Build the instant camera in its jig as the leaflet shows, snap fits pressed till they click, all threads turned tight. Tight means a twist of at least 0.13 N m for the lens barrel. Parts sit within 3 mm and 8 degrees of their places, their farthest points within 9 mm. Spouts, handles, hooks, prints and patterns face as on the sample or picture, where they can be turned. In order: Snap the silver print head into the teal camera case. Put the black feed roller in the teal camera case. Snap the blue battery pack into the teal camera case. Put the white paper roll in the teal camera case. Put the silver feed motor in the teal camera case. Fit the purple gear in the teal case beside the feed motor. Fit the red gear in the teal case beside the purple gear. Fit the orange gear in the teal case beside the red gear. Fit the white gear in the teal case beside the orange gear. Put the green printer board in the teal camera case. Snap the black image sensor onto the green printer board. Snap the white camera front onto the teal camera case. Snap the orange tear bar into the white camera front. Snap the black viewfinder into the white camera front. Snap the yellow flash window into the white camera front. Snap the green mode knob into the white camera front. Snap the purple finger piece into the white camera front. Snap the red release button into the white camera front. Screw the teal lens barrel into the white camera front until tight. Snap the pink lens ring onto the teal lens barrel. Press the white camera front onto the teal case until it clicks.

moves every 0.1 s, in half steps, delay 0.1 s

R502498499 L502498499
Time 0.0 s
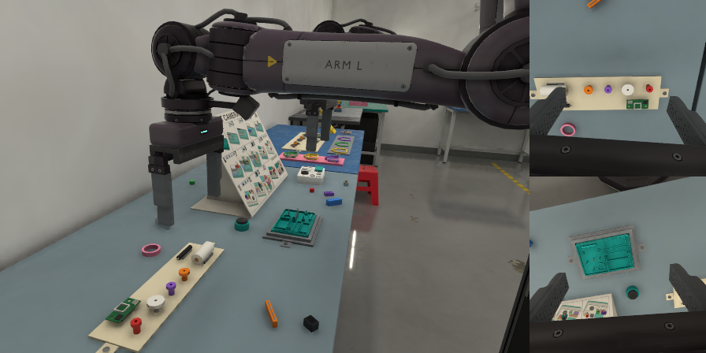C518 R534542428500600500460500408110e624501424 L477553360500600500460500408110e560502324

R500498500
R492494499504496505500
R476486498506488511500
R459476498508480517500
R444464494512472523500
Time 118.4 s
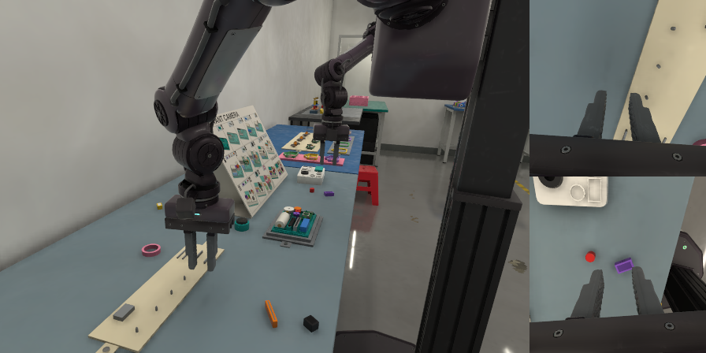C518 R554576511500600500600500494030e593472563 L480590374500600500400500508024e516475323

B507468573
B507469571
B507471566
B506473558
B505478548
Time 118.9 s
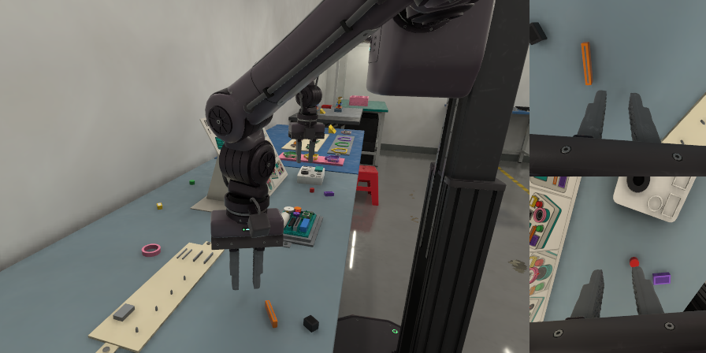C518 R535576515500600500598500521030e560472575 L501590362500600500402500481024e548475323

B504483537
B502489526
B501495513
hold
hold
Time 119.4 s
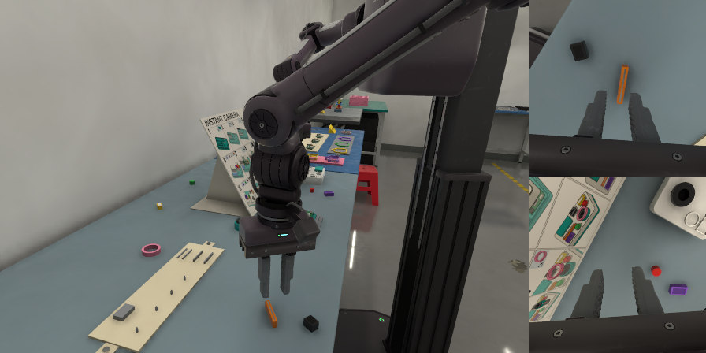C518 R527576515500600500595500531030e549472577 L509590360500600500404500471024e558475324

hold
hold
hold
R506500515
R510500528500502500500
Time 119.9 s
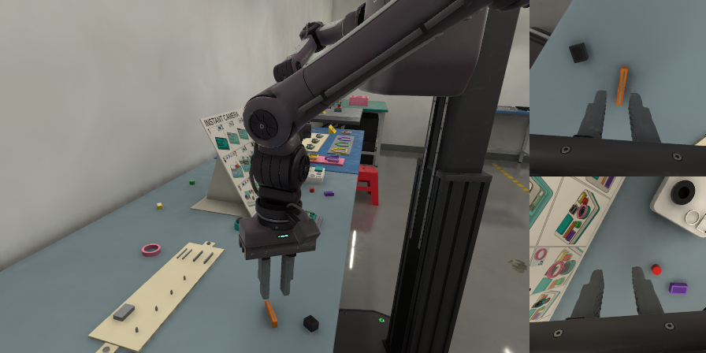C518 R528576515500600500595500531030e549472576 L509590359500600500404500471024e557475324

R515500550500506500500
R519502571500510500500
R524502589500520500500
R526502597500530500500
R526502595501536502500
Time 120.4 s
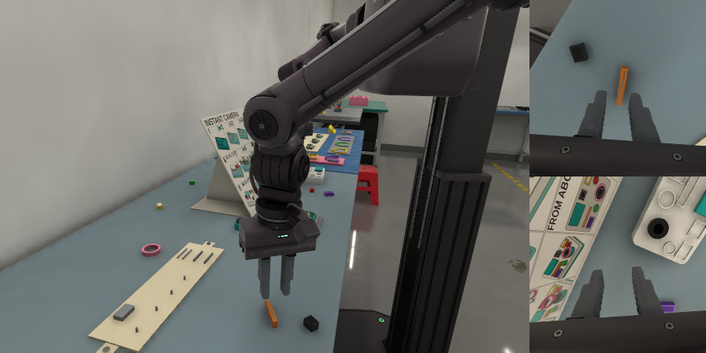C518 R532577530500600500598499522030e570472583 L509590359500600500404500471024e557475324

R525502591501536502500
R525502591500536500500
R524500589500536500500e575502488
R524500589500538500500e567506486
R523502587502536499500e551504488
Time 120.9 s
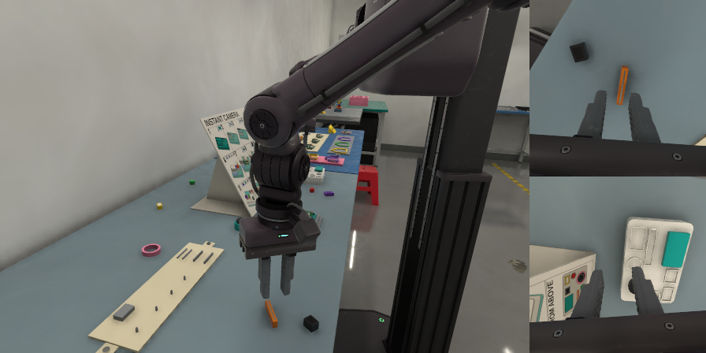C518 R538577556500600500599500488030e597471582 L509590360500600500404500471024e557475324

R519498580502532499500e535500491
R511492572500530500500e521502492
R500482560500526500500e512502497
R491472550500524500500e504504499
R480462541500526500500
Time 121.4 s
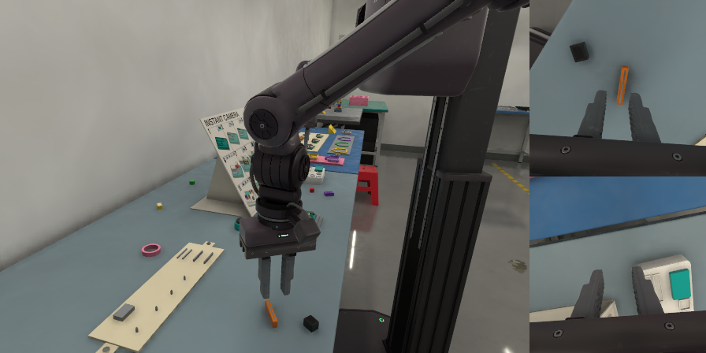C518 R542576577500600500591500458030e607472580 L509590360500600500404500471024e557475324

R470454533502526499500
R459444526502530499500
R451434519500534500500e460484513
R445430513500536500500e452474513 Le494496500
R446434506500534500500e451480511
